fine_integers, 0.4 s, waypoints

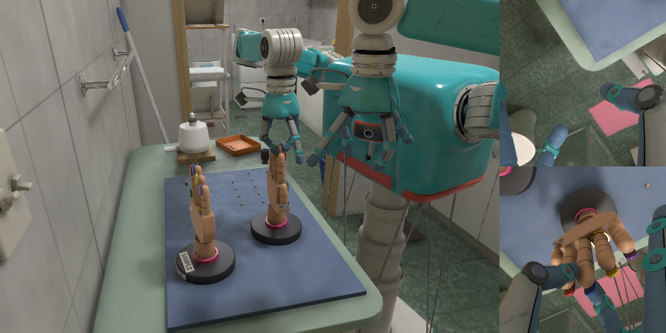R 407 54 237, 0 1 -100, -100 -4 0, 10, tips 0 -12 122, 81 0 120, 0 11 122, -76 0 122. L 398 302 309, 0 0 -100, 2 -100 0, 47, tips 0 30 123, 95 0 110, 0 -30 123, -95 0 110. Base. Camera 767 699 526, -37 -83 -41, -91 41 -1
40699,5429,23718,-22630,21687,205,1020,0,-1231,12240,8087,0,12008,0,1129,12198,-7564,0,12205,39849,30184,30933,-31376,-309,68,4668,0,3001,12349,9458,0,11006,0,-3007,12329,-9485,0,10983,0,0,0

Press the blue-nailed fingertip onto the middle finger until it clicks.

40739,5358,23870,-22617,21692,191,1398,0,-1468,12265,8182,0,12011,0,1397,12256,-7554,0,12212,39837,30161,30924,-31373,-307,67,4680,0,3009,12348,9644,0,10825,0,-3016,12324,-9614,0,10905,-24,2,-6
